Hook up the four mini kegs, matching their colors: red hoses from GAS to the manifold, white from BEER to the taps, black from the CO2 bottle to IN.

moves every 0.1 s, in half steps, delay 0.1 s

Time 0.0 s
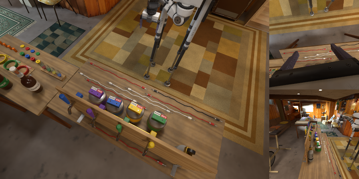C562 R535666464500600500593500464110e531633550

hold
R496500496498508500500
R490500488496520502500
R479502475490542502500
R469502463486562503500e510474498
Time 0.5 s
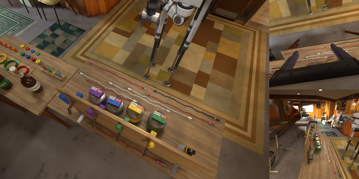C562 R533666461499600497587499451110e531632550

R464502455482574501500e514468499
R462500452480578499500e510474496
R462500452476580497500e492506492
R462500452476580495500e486510489
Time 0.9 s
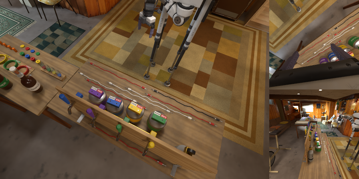C562 R526666453496599487556492418110e533627550

R462502450476580493500e484512487
R462502452476578491500e482518487
R462502452475578487500
R460500452473578485500
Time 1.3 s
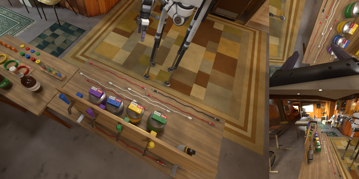C562 R519667443491596475505475403110e530630547

R462500452471576483500
R462498452471574481500
R462500452471574479500
R462500452469574475500e485516485
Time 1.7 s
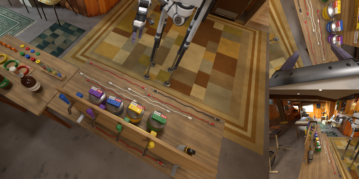C562 R511667434486592463453461421110e529630545

R464500453467572473500e481528485
R462500452467570471500e483522485
R462500452467570469500
R462500454467568467500
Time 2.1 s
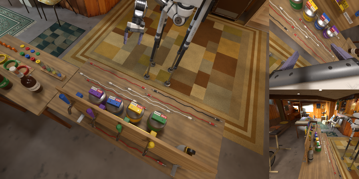C562 R503667424482586452415461463110e526633542

R462498454465566465500
R462500454465564465500
R466500459467558467500
R473498465471548471500
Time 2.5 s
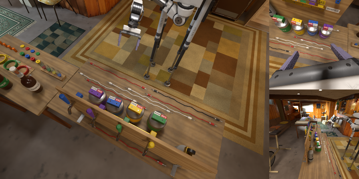C562 R495666414477577441403485517110e523634537

R481498475479534477500
R487498483487522483500
R492500490492512492500
hold
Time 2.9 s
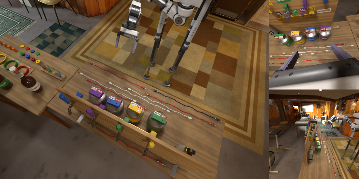C562 R492666410476573437407500536110e522634536

hold
hold
hold
B501503499
B504508498
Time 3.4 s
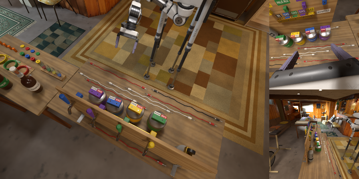C562 R492666410475573436407500536110e522634536

B507515497
B510521495
B512526494
B515531493
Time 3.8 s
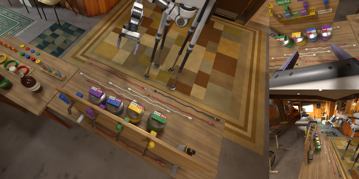C562 R495666406475573437407500537110e526634533

B517535492
B519538491
B520541490
B521544489
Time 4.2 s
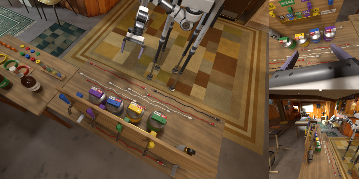C562 R503666396473573437408500539110e538634521

B521546489
B522546489
B522545490
B522544489
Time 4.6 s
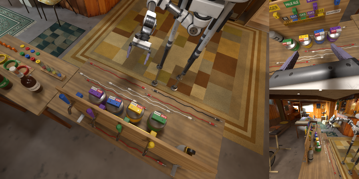C562 R513666385471573438409500542110e551634509

B520543490
B519541490
B518538491
B516533492
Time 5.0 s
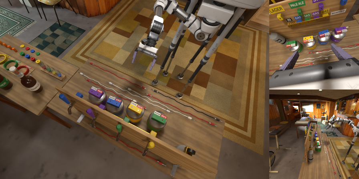C562 R521666375469573439411499545110e563634498

B514529493
B511524495
B509519496
B506512497
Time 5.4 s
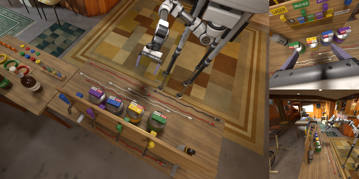C562 R525666369468573440411499546110e568634492

B503506498
hold
hold
hold
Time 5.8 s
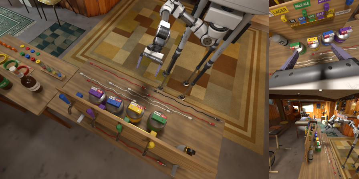C562 R526666368468573440411500546110e570634489

hold
R500500500504490508500
R500500500509480518500
R500500498515464531500
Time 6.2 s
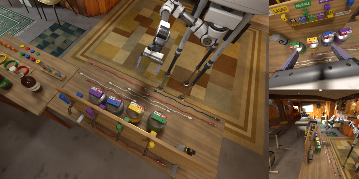C562 R526666368468573440410496543110e570635489

R500500498520450541500
R500500498524442547500
R500498498524442549500
R502498498524442551500
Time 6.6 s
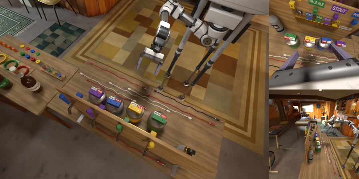C562 R526666367468572439406466508110e570636489

R502500498524442551500
R500500498526442551500
R500500498526442551500
R500500498526442551500
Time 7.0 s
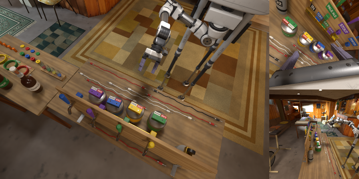C562 R526666367467571438429438466110e569638490

R500500500526442551500
R500500498526442551500
R500500498526442551500
R500500498526442551500
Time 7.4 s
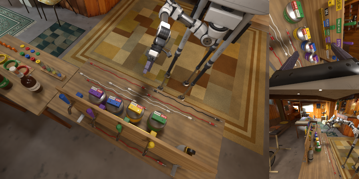C562 R526666367467571437474429434110e569640490

R500500498526442551500
R502500498526444551500
R502500498524444551500
R502500498524444553500
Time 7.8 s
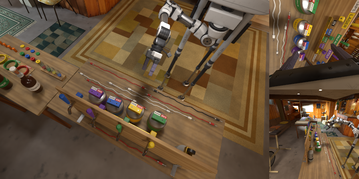C562 R526666366467570437527443423110e569641490

R500500498526444553500
R500498498526444551500
R500498498526446549500
R500500500522454543500
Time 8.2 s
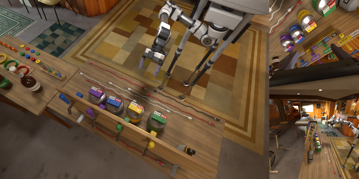C562 R526666366467569436571473435110e569642490

R500500498517462537500
R500500500511474524500
R500500500507484516500
hold
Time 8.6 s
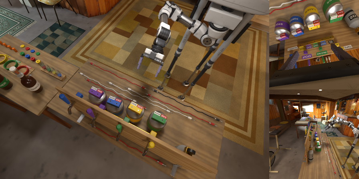C562 R526666366466568435588499453110e568642490

hold
R500500500500500500500
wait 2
R504502502498508490500
R508504504495520478500
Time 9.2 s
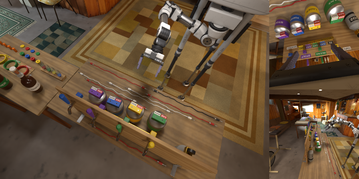C562 R527666366467569435588498453110e569642490

R514508507492538462500
R518512509490550450500
R520514509488558443500
R520514511488562443500
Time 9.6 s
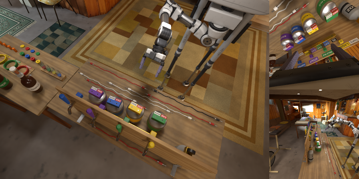C562 R530668367470575441564470429110e569639489

R520514511490564444500
R520514511490564446500
R520514511492566448500
R522514511492566448500
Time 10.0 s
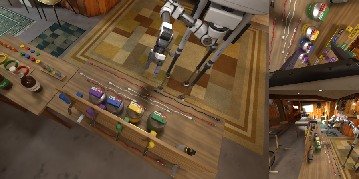C562 R533671369474581447520451415110e569636488

R522512511494568450500e506466488
R522514511496570452500e500482488
R520512511496572454500e494498488
R520514511496572456500e494500488
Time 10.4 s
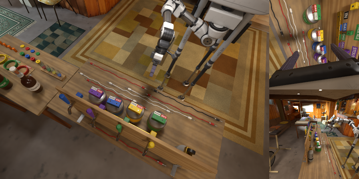C562 R538673372480587455462451422110e570631486

R520512511498574458500e492502488
R522512511500574460500e493502486
R522512511502574460500e497492486
R520514511504576462500e491506486
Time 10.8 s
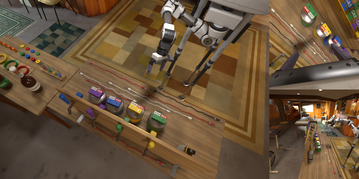C562 R542676374486592465413471459110e568631483

R520512511503576466500e493502486
R520514511503574468500e496496488
R518510511505566472500e494500488
R514508509505556478500e490510490
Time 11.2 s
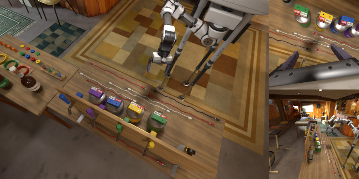C562 R546678376491596473400493507110e567631481

R510506504505538486500e494504492
R506504502502524492500e500496496
R504502502500512496500
R500500500500504498500
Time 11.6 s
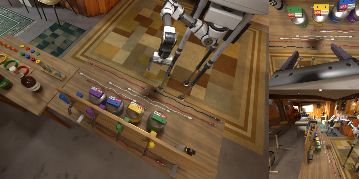C562 R547679377493597477404500527110e567632480

R500500500
hold
hold
hold
R500512500502512500500
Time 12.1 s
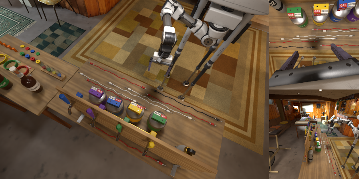C562 R547679377494597477404500527110e567632480

R500528500506526502500
R500554500508546504500e489508482
R500572500510564506500e483514473
R502582502508574508500e479522467
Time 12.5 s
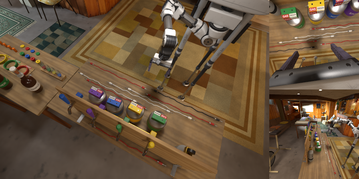C562 R547687377488598483412497547110e565633476

R502582502508576512500e480520459
R502582502503576516500e480518453
R500584500501576518500
R500582500499576522500
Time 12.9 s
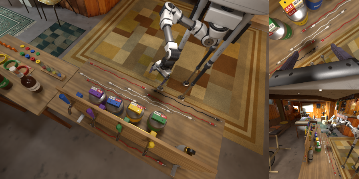C562 R547703378473596497448488585110e561636468

R502582502497574524500
R502580502493572526500
R504582502491572530491
R506588498489570532500
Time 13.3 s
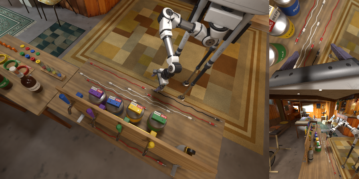C562 R547718378462592510492486599110e558638458

R512598494487566533460
R520608489489552528462
R533610485491536520460
R535598483496518510462
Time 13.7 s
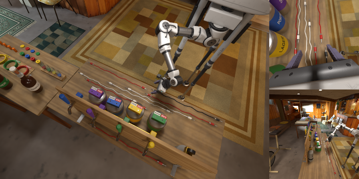C562 R549737377450584523537496593077e555651442

R533578483498506504467
R525552487
R516534493498500500500
R508516496
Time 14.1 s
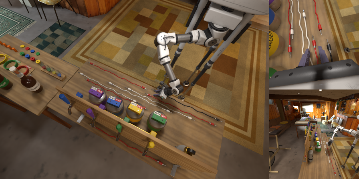C562 R556753374448582526545500590030e555663432

hold
hold
hold
hold
R486512505500500500497
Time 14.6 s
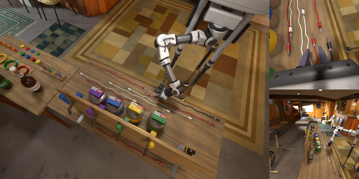C562 R557756373448582525545500589030e555665431

R471526513
R457538520
R453542520502500500497
R461544516
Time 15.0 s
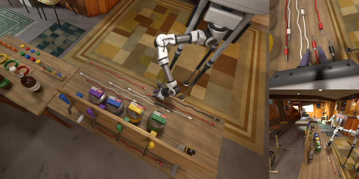C562 R550761376449582526545500589025e555666434

R473540513
R486528507
R492518504
R498510502
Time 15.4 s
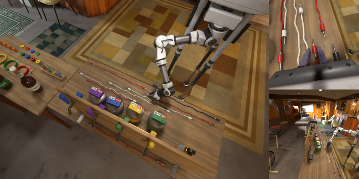C562 R545768378449582526545500589025e555670435

hold
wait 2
R500500500
R500502500
R500506500
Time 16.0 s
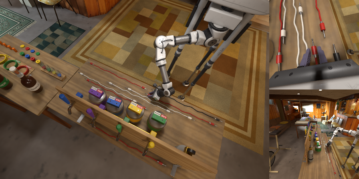C562 R545769379449582526545500589025e555671435

R500510500
R500510500498502498500
R500510500
R500500500500500500500
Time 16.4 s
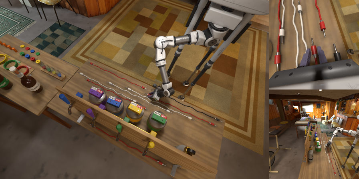C562 R545770379449582526546500589024e555672435

hold
hold
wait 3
R500502500498500500476
hold
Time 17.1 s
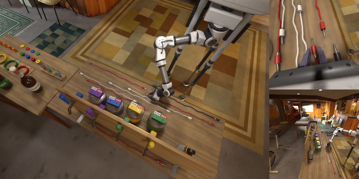C562 R545770379449582526545500589024e555672435

hold
hold
hold
hold
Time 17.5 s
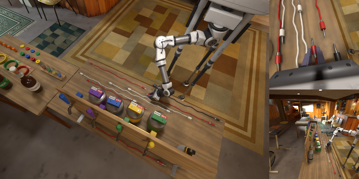C562 R545770379449582525545501589016e555672436

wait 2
R500480500
R498454500
R492414500500490496500
R488386502500480490500
